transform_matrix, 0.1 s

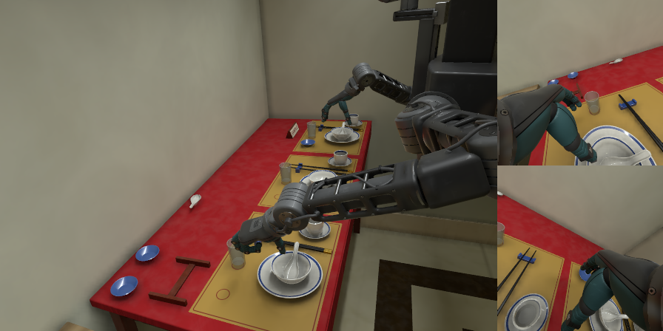R 470 -222 937, 0 0 -100, 100 0 0, 96, tips 15 -12 123, 21 106 124, 4 106 125, -13 107 122. L 308 559 882, 11 -30 -95, -93 -36 1, 85, tips 15 4 125, 24 -97 125, 7 -96 125, -10 -40 66. Base. Camera -118 1066 1435, 59 -68 -44, -79 -61 -11
right matrix: 0.000 1.000 0.000 0.470 1.000 0.000 0.000 -0.222 0.000 0.000 -1.000 0.937; gripper: 0.096; thumb: 0.015 -0.012 0.123; index: 0.021 0.106 0.124; middle: 0.004 0.106 0.125; ring: -0.013 0.107 0.122
left matrix: 0.345 -0.932 0.110 0.308 -0.884 -0.362 -0.297 0.559 0.316 0.005 -0.949 0.882; gripper: 0.085; thumb: 0.015 0.004 0.125; index: 0.024 -0.097 0.125; middle: 0.007 -0.096 0.125; ring: -0.010 -0.040 0.066
base: 0.000 0.000 0.000

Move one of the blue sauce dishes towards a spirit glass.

right matrix: 0.000 1.000 0.000 0.470 1.000 0.000 -0.001 -0.222 -0.001 0.000 -1.000 0.937
left matrix: 0.365 -0.924 0.109 0.313 -0.879 -0.381 -0.285 0.568 0.305 0.008 -0.952 0.881; index: 0.023 -0.097 0.125; middle: 0.007 -0.097 0.125; ring: -0.010 -0.041 0.065
